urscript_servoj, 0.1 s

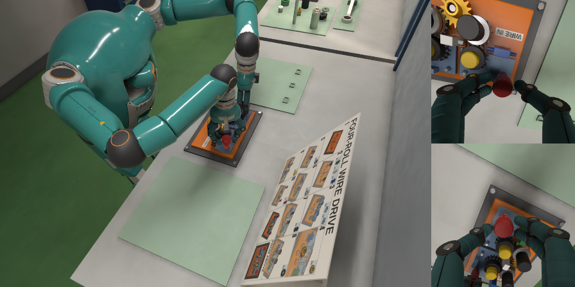R joints 101 48 -62 96 90 -98 -139, 504 -86 73, 0 1 -100, -88 -47 0, 32, tips 0 -25 146, 12 24 146, -12 24 147. L joints 108 51 -73 96 -84 91 169, 501 90 68, -1 1 -100, -17 99 1, 34, tips 0 26 146, 12 -25 146, -12 -25 147. Torso joints 423. Base. Camera 768 -661 786, -31 57 -76, 91 41 -6
servoj([1.7667, 0.8426, -1.0855, 1.6769, 1.5750, -1.7149, -2.4185]) # right
rq_move(189) # right
set_thumb([0.000, -0.025, 0.146]) # right
set_index([0.012, 0.024, 0.146]) # right
set_middle([-0.012, 0.024, 0.147]) # right
servoj([1.8821, 0.8915, -1.2746, 1.6829, -1.4658, 1.5946, 2.9463]) # left
rq_move(187) # left
set_thumb([0.000, 0.026, 0.146]) # left
set_index([0.012, -0.025, 0.146]) # left
set_middle([-0.012, -0.025, 0.147]) # left
set_torso([0.423])
set_base([0.000, 0.000, 0.0000])

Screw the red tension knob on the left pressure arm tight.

servoj([1.7663, 0.8443, -1.0842, 1.6808, 1.5733, -1.7142, -2.4260]) # right
set_index([0.012, 0.025, 0.146]) # right
servoj([1.8838, 0.8913, -1.2746, 1.6824, -1.4664, 1.5957, 2.9655]) # left
rq_move(188) # left
